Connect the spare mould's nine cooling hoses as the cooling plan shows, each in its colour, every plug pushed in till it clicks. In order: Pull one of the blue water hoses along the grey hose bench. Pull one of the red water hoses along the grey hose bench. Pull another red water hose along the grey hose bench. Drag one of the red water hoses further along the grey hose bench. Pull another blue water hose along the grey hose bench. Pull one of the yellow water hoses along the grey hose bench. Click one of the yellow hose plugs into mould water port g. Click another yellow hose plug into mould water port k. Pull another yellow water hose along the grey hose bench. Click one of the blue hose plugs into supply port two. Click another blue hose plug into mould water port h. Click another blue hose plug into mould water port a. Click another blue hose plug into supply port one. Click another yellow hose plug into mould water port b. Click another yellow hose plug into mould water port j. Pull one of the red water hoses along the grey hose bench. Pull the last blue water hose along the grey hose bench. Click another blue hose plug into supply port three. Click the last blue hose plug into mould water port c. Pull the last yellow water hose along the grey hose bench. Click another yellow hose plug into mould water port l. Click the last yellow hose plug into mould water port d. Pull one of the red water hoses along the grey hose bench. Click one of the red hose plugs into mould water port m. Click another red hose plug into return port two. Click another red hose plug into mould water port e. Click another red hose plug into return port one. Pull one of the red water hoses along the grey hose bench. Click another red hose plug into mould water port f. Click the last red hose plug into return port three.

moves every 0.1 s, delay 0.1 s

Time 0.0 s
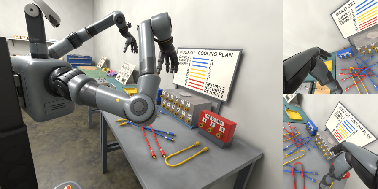C517 R529518427500600501561499579096t517487622i529606624m506607625r482607621e503542355 L478500518500600500440500420096t517513622i529394623m506393625r482393621e383490505

hold
R500497500 L500497500
R500491500e500491500 L500491500e500491500
R499484500e500484500 L499483500e499483501
R499477500e500478500 L499477500e500478500
R499473500e501474500 L499474500e501477498
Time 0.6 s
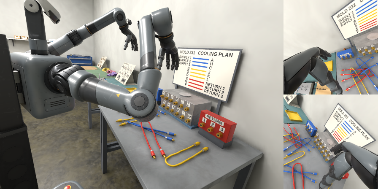C517 R529511427500600501561499579096t517487622i529606624m506607625r482607621e503535355 L478493518500600500440500420096t517513622i529394623m506393625r482393621e383483505

R500475500e501475500 L500475500e501477498
R500479500e500479500 L500479500e500479499
R500481500e500482500 L500482500e500481500
R500482500e500482500 L500482500e500482501
R500483500e499483500 L500483500e500482502
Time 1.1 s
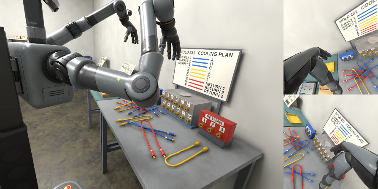C517 R529499427500600501561499579096t517487622i529606624m506607625r482607621e503523355 L478481518500600500440500420096t517513622i529394623m506393625r482393621e383472504

R500487500e499487499 L500488499e498484503
L499495500
hold
hold
R500499500 L501498500
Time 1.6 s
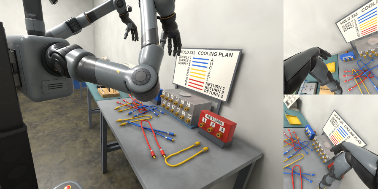C517 R529496427500600501561499579096t517487622i529606624m506607625r482607621e503520355 L478478518500600500440500420096t517513622i529394623m506393625r482393621e383468505

hold
hold
R499500501
R500501503500500499500
R502502504499500498500
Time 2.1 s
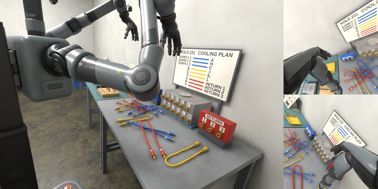C517 R529496428501600501561499579096t517487622i529606623m506607625r482607621e503520355 L478478518500600500440500420096t517513622i529394623m506393625r482393621e383467505

R503504506499500498500
R503505509499500497500e502501505
R503506511499501496500e502502505
R504507513498501495500e502501505
R504508515498500494500e502500505
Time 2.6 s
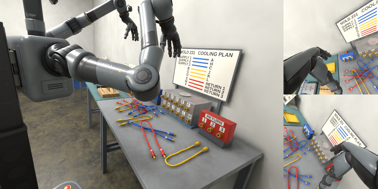C517 R531499433508600498561497579096t517487622i529606623m506607625r482607621e504520356 L478478518500600500440500420096t517513622i529394623m506393625r482393621e383467505

R504509517498499493500e502500505
R504511519498499492500e502501505
R503511521497498491500e502501504
R502513522497498490500e502501506
R501513524497497489500e502502505
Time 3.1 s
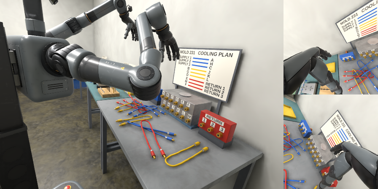C517 R534505444524597494558491581096t517487622i529606623m506607625r482607621e505520359 L478478518500600500440500420096t517513622i529394623m506393625r482393621e383467505

R500514525497496488500e502502505
R499515525496495487500e502502506
R498516525496494485500e502503507
R497517525495494484500e502503506
R495518524494493483500e502502506
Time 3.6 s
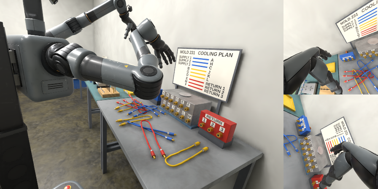C517 R533513458549587490547483587096t517487622i529606623m506607625r482607621e506521363 L478478518500600500440500420096t517513622i529394623m506393625r482393621e383467505

R493518523494492482500
R491518521493491481500
R490516520492490479500
R488512519490488476500e501497503
R486507517487486473500e502489502
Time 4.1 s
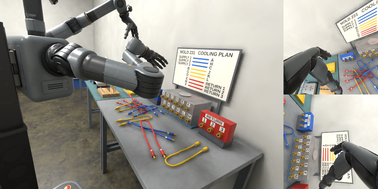C517 R529521469581558492523481595096t517487622i529606623m506607625r482607621e507521366 L478478518500600500440500420096t517513622i529394623m506393625r482393621e383467505

R484501516484484470500e502487501
R485494515480482466500e502482499
R486486513476481461500e501474496
R488480510472482456500e499469492
R489475507468484452500e496465490
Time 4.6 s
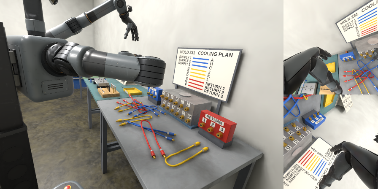C517 R521514478599490514488517598096t517487622i529606623m506607625r482607621e507509365 L478478518500600500440500420096t517513622i529394623m506393625r482393621e383467505

R489475503466487449500e493465486
R489478499465489447500e489467481
R488483495465492447500e486470478
R488490492466494447500e483474476
R487498489467495448500e481479474
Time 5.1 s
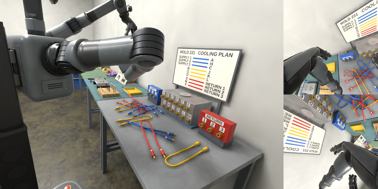C517 R512502478545431557523570567096t517487622i529606623m506607625r482607621e502492355 L478478518500600500440500420096t517513622i529394623m506393625r482393621e383467505

R485506488467495449500e479484473
R478516491466491452500
R470526499467485460500
R464533506471480473500 L499500500
R462534511474478486500
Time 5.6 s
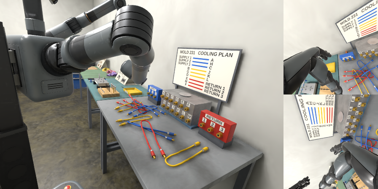C517 R495514476477464590569560541096t517487622i529606623m506607625r482607621e493487343 L478478518500600500440500420096t517513622i529394623m506393625r482393621e383467505

R462532512475478495500
R464530509475480500500
R468529503475483502500
R471527498475486502500
R475526493474488501500e506496512
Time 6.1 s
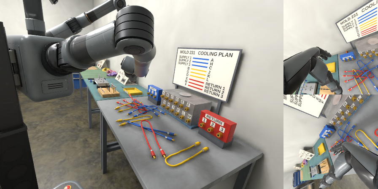C517 R475533477444508583558575532096t517487622i529606623m506607625r482607621e495487346 L478478518500600500440500420096t517513622i529394623m506393625r482393621e383467505

R481524489474491500500e506492513
R484524484471492498500
R490522480472495496500
R496517479475497495500
R501512478476499494500
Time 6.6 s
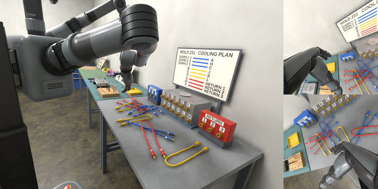C517 R469546467439548563562579501096t517487622i529606623m506607625r482607621e498483352 L478478518500600500440500420096t517513622i529394623m506393625r482393621e383467505

R505508477477500493500
R507505477479501492500
R508502478480502491500e502490511
R510499478481503491500e501489511
R511496479483504491500
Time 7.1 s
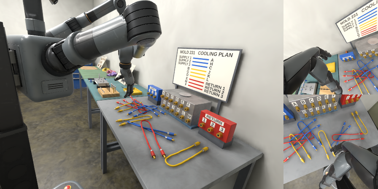C517 R475550454452578540573561470096t517487622i529606623m506607625r482607621e498479357 L478478518500600500440500420096t517513622i529394623m506393625r482393621e383467505

R511493480485505491500
R512491481486505490500
R511491483487504490500
R510490485488504491500
R509490487490505492500
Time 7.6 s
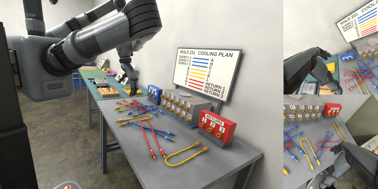C517 R483546443471593522579536451096t517487622i529606623m506607625r482607621e498476361 L478478518500600500440500420096t517513622i529394623m506393625r482393621e383467505

R508490488492504493500
R506490489493503493500
R505491491494503494500
R505492493494503495500
R504494494495502496500
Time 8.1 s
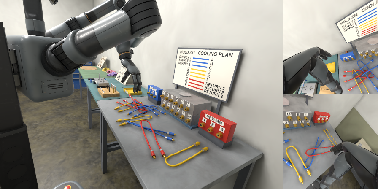C517 R488541437485598512579519442096t517487622i529606623m506607625r482607621e498474363 L478478518500600500440500420096t517513622i529394623m506393625r482393621e383467505

R502495496497502497500
R501497498499501498500
hold
R500500499
hold
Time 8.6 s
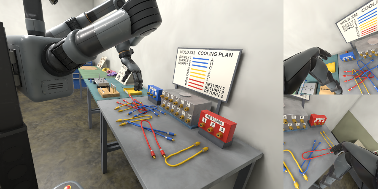C517 R488540436488599509579515440096t517487622i529606623m506607625r482607621e498473363 L478478518500600500440500420096t517513622i529394623m506393625r482393621e383467505

hold
hold
B500500496
B500500484
B500500468
R501500498 L502500497 B500500453
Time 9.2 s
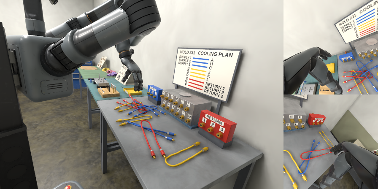C517 R489540431489599510576515437096t517487622i529606623m506607625r482607621e496473358 L483478515500600499436499423096t517513622i529394623m506393625r482393621e387467505

R502500497500501500500 B500500442
B500500434
B500500430
L499499500 B500500430
L499499500 B500500434
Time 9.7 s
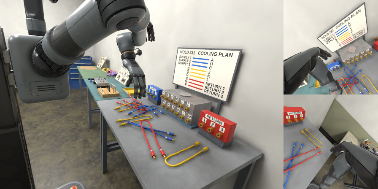C517 R494540403491599512557515419096t517487622i529606623m506607625r482607621e483473331 L509478485499600500419499441096t517513622i529394623m506393625r482393621e413467499

B500500440
B500500449
B500500462
L499500502 B500500477
B501500492
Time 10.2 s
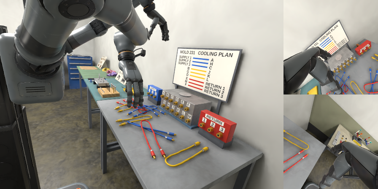C517 R493540382494599514543515411096t517487622i529606623m506607625r482607621e469473314 L521478460499600500410500456096t517513622i529394623m506393625r482393621e430467492

R499499503 L499500505 B508500500
R500500503 B519500502
B531500501
B542500501
B551500501
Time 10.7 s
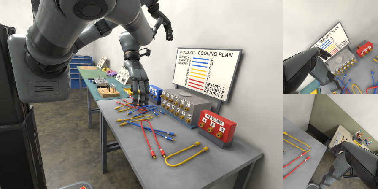C517 R504539389494599514543515411096t517487622i529606623m506607625r482607621e481473320 L531477467500600500410500456096t517513622i529394623m506393625r482393621e441467498

B557500501
B559500501
B559500501
R499499500500499500500 B556500500
B551500500
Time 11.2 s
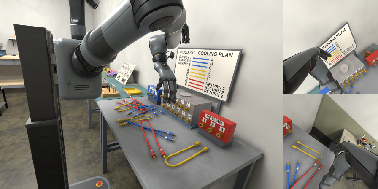C517 R533540403493599513543515411096t517487622i529606623m506607625r482607621e510473334 L561478482499600500410499456096t517513622i529394623m506393625r482393621e469467512

B542500500
B531500500
B520500500
B508500501
B500500508
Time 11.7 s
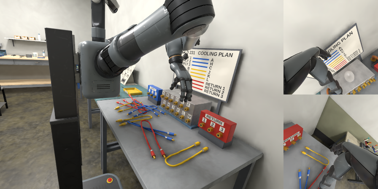C517 R547540410493599513544515411096t517487622i529606623m506607625r482607621e523473341 L575478489499600500410499455096t517513622i529394623m506393625r482393621e483467519

B499500520
B500500534
L501501504 B500500546
R502501504 B500500556
R500500503 L499501503 B500500564
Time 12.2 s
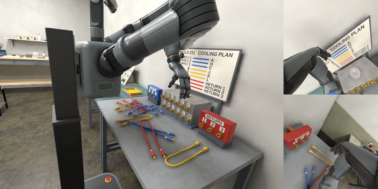C517 R548540425491599513555515418096t517487622i529606623m506607625r482607621e534473354 L565478507499600500417499444096t517513622i529394623m506393625r482393621e470467525

L497499501 B500500570
B500500574
B500500575
R500500501 B500500574
B500500570
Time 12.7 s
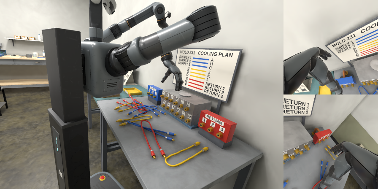C517 R543540457489599510576515436096t517487622i529606623m506607625r482607621e550473385 L537478540500600500436500423096t517513622i529394623m506393625r482393621e441467531

B500500564
B500500556
R500500498 B500500546
L501500498 B500500535
R501500498 L502500498 B500500522
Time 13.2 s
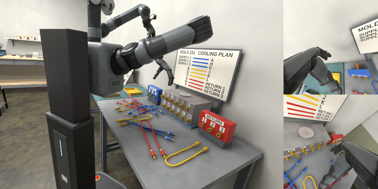C517 R535540478487599507587515453096t517487622i529606623m506607625r482607621e556473409 L512478558500600500453500412096t517513622i529394623m506393625r482393621e420467530

B500500509
L502500498
hold
hold
R500500500
